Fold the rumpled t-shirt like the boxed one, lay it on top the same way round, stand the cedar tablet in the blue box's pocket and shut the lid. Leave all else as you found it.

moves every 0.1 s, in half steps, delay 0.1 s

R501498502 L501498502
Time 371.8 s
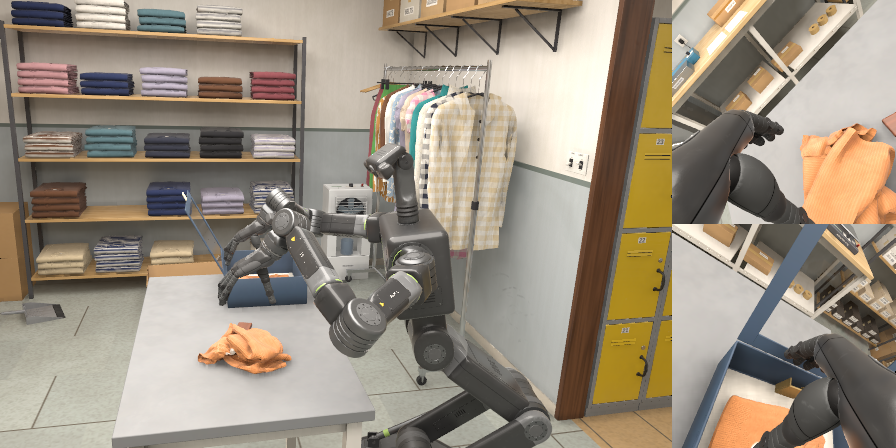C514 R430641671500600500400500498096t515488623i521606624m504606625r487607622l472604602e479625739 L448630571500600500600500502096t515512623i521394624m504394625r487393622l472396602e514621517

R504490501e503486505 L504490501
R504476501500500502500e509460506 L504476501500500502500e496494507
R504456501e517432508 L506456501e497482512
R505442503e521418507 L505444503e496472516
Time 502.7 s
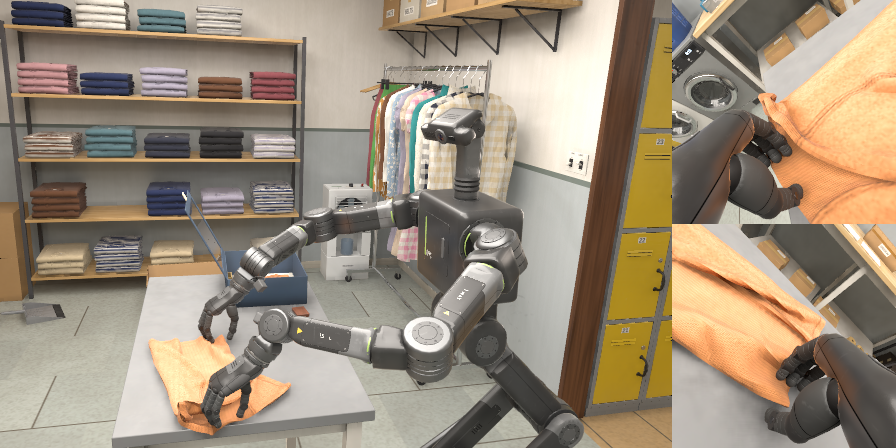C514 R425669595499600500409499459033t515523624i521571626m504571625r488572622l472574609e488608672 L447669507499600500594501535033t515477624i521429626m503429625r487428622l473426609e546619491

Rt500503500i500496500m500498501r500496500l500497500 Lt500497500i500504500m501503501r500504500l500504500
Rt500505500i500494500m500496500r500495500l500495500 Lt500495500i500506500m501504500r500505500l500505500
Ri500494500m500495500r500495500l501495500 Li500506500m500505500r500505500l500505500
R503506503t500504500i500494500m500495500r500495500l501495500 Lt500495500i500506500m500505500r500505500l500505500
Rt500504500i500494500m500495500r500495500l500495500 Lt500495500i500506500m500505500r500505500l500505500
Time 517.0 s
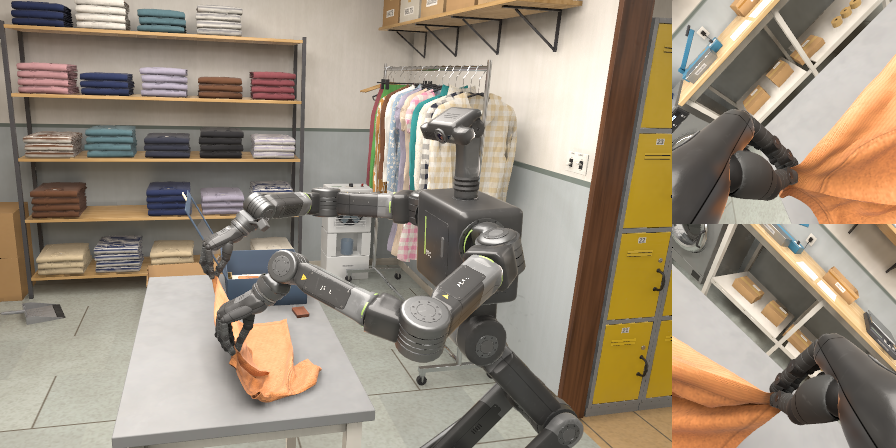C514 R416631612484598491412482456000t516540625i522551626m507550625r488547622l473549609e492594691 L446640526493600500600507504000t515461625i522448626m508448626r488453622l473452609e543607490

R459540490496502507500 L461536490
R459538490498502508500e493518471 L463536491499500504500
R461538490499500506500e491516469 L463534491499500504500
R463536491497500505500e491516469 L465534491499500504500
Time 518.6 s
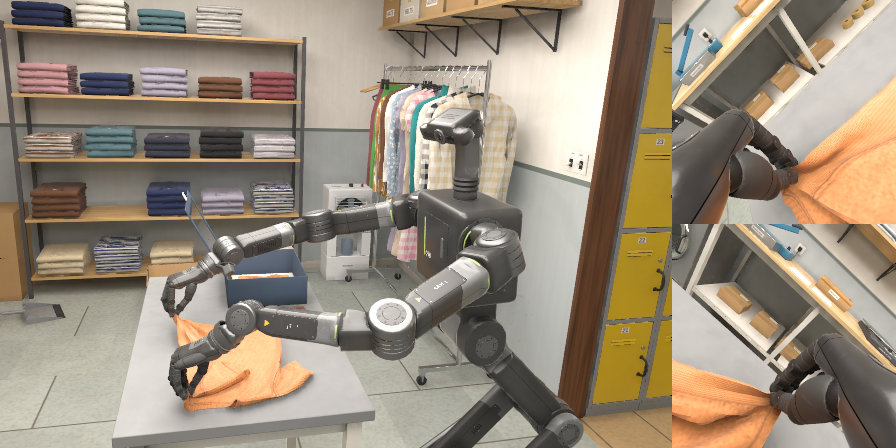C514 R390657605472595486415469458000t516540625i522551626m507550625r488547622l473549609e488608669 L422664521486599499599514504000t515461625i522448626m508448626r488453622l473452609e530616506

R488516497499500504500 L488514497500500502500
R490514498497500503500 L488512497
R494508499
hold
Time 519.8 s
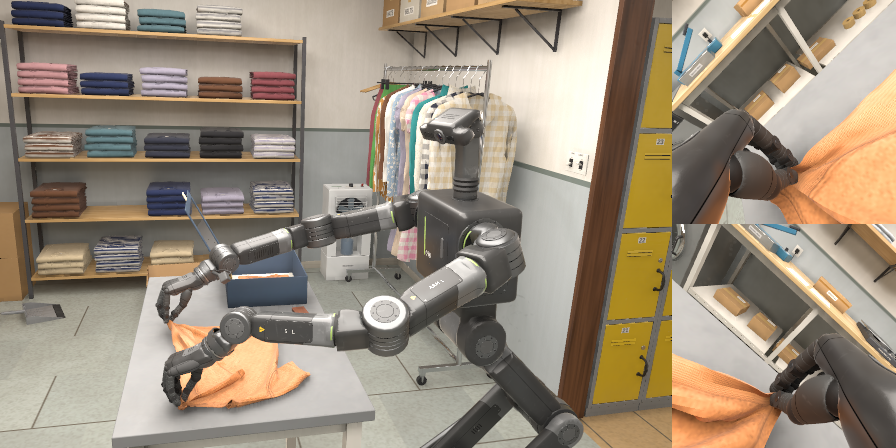C514 R387661605470594485416466458000t516540625i522551626m507550625r488547622l473548609e488610662 L419667520485599499599515504000t515461625i522448626m508448626r488453622l473452609e528616510

hold
hold
R510492502502500499500 L500498500
R516488504503502495500 L498498500
R521486507503504495500 L496496499500498502500
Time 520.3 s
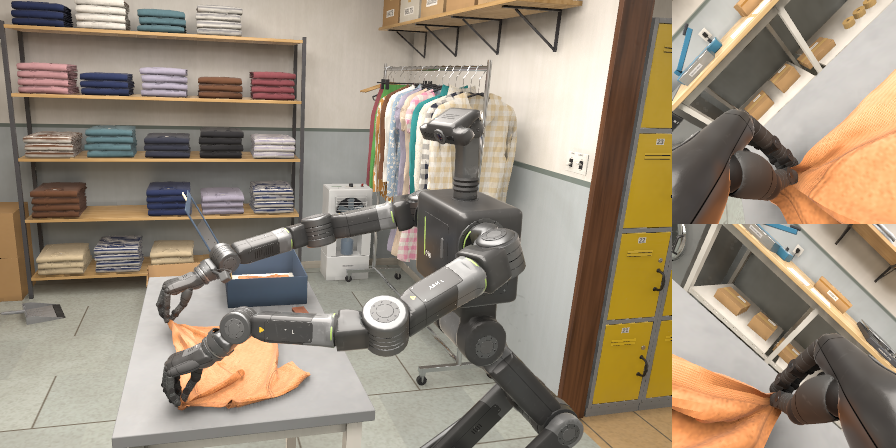C514 R387660605471594486415467458000t516540625i522551626m507550625r488547622l473549609e488610663 L418667520485599499599515504000t515461625i522448626m508448626r488453622l473452609e528616511

R523488506502504492500 L496496499
R523488508504504493500 L496498499501496502500
R523488506504504493500 L496498499
R525490508504504491500e499484514 L496498499500496502500
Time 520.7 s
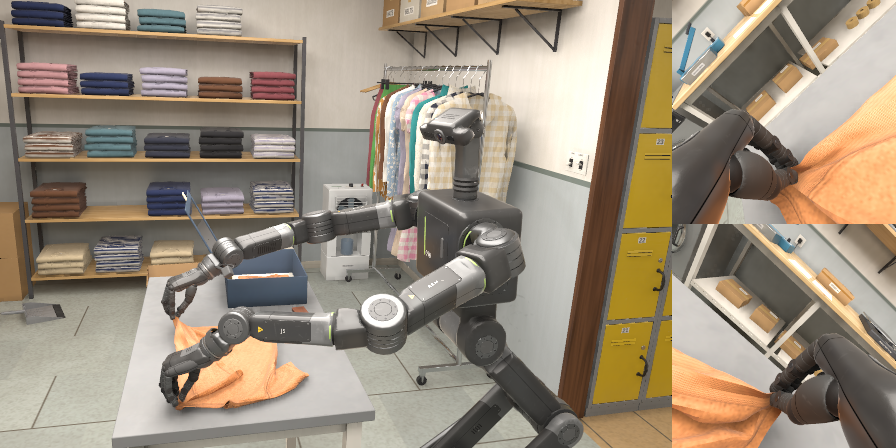C514 R391658606475596488413472460000t516540625i522551626m507550625r488547622l473548609e488608667 L417667519484599500599516506000t515461625i522448626m508448626r488453622l473452609e527616512

R527492507504504491500 L496496499
R529490507504504491500 L494496499500496502500
R531496508504504491500 L494498499500496502500
R532496506505506489500 L494498501499496504500
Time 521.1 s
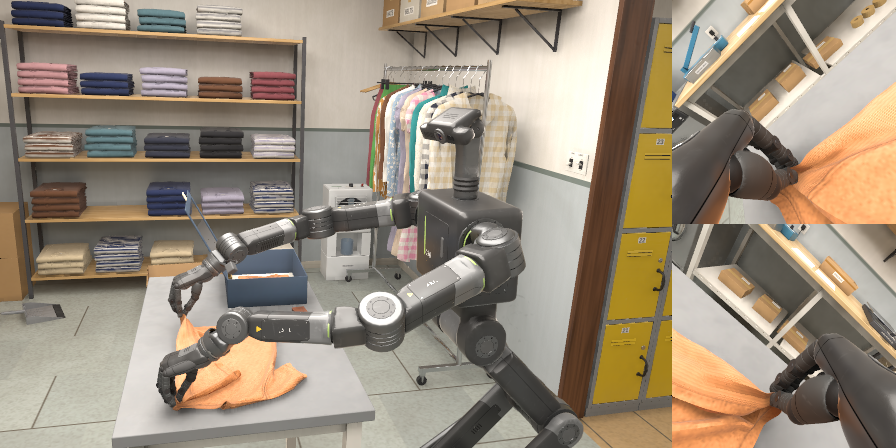C514 R395657607479597491410478461000t516540625i522551626m507550625r488547622l473548609e488606671 L416667519484599499598516508000t515461625i522448626m508448626r488453622l473452609e526615513

R532500506505506489500 L496498499
R532502504505506487500 L496498499499498504500
R532506506505506487500 L494498499
R532508506505506487500 L494498501501498504500
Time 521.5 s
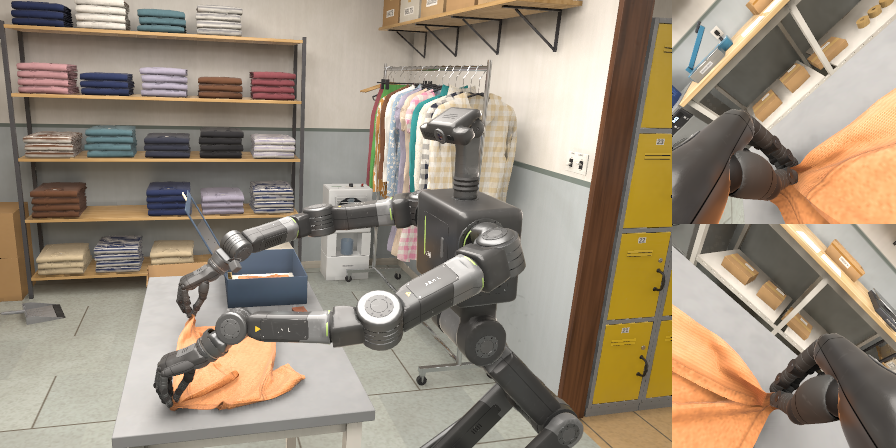C514 R402658609488599496407487465000t516540625i522551626m507550625r488547622l473548609e488605674 L414667519481598498598519510000t515461625i522448626m508448626r488453622l473452609e525615515

R530510505505506487500 L496500499501496502500
R526510504503506488500 L498500500500496502500
R522510501503504488500
R518512500504504491500 L500498500500498502500
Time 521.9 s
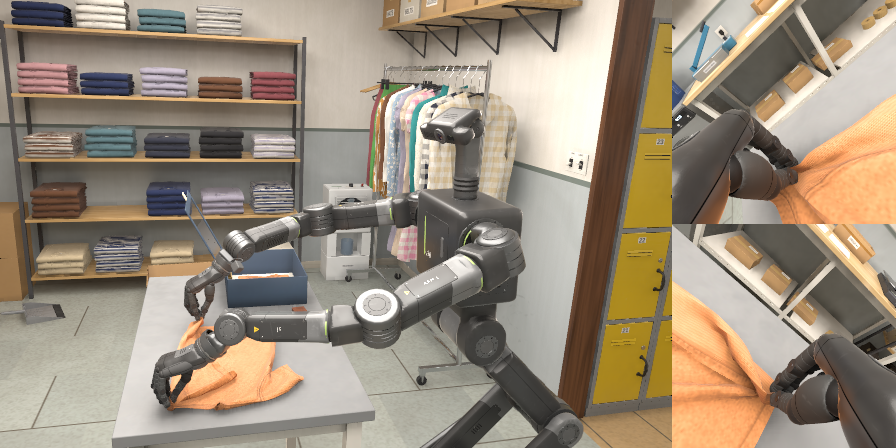C514 R407660610495600498405495468000t516540625i522551626m507550625r488547622l473548609e488604675 L413667519480598498597520512000t515461625i522448626m508448626r488453622l473452609e524615516

R516514500504502491500 L500500500
R515514499502502492500 L500500500500498500500
R512514501502502492500
R510514500502502492500
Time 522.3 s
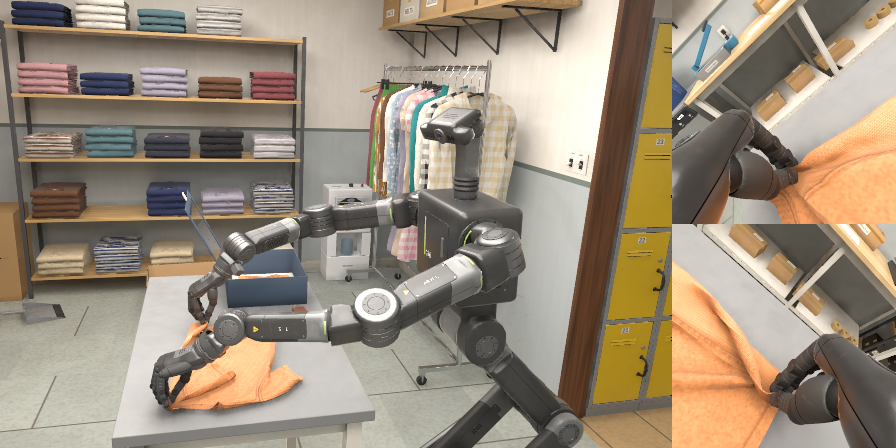C514 R410663610501600500405502470000t516541625i522551626m507550625r488547622l473548609e488605674 L412667519480598498597520513000t515461625i522448626m508448626r488453622l473452609e524615517

R508514500503502495500
R506508499501502496500
hold
hold
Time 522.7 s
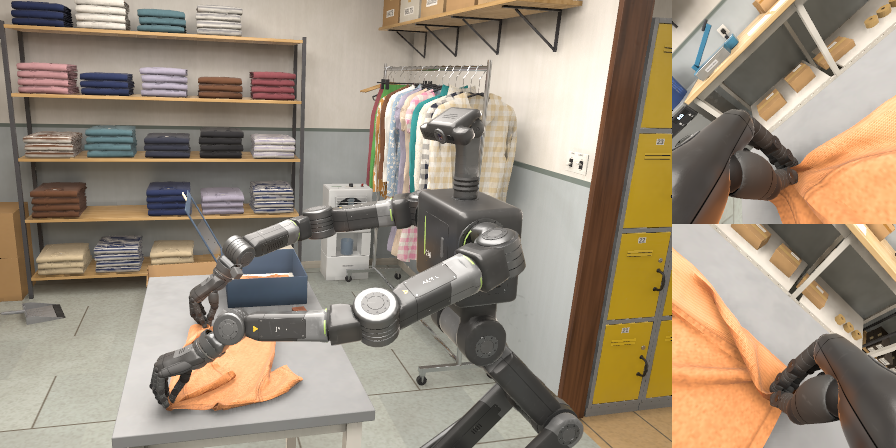C514 R412666610505600502404505471000t516541625i522551626m507550625r488547622l473549609e488606672 L412667519480598498597520513000t515461625i522448626m508448626r488453622l473452609e524615518

L502498500
hold
Rt506544473l500501500 Lt506454472i496528485l499499500
R504496501t503531483i498484492m498494495r499506500l499505500 L500498498500498500500t504466482i497518491m497507495r499494501l498494501
